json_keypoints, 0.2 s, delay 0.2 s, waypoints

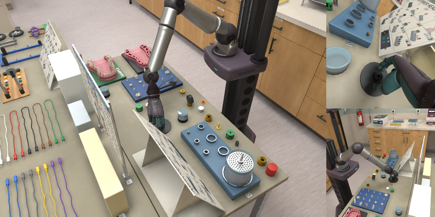R 542 242 25, 0 0 -100, 19 98 0, 47, tips 15 16 125, 23 77 125, 6 78 125, -10 40 66, -21 39 60. Base. Camera 792 1080 923, -23 -70 -67, -94 35 -5
{"arm": {"points": [541.6, 241.5, 145.4, 535.8, 208.9, 25.4, 548.2, 274.3, 25.5], "thumb": [15.2, 16.1, 124.6], "index": [23.4, 77.3, 125.3], "middle": [6.2, 78.1, 125.0], "ring": [-9.7, 40.1, 66.0], "little": [-21.2, 39.1, 59.7]}, "base": [0.0, 0.0, 0.000]}

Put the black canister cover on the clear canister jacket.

{"arm": {"points": [542.0, 242.9, 142.4, 537.1, 218.2, 22.5, 546.7, 266.7, 22.3], "thumb": [15.3, 25.3, 124.7], "index": [23.4, 68.1, 125.3], "middle": [6.2, 70.0, 125.0], "ring": [-9.7, 40.2, 66.1], "little": [-20.5, 38.7, 59.8]}, "base": [-0.1, 0.0, 0.001]}
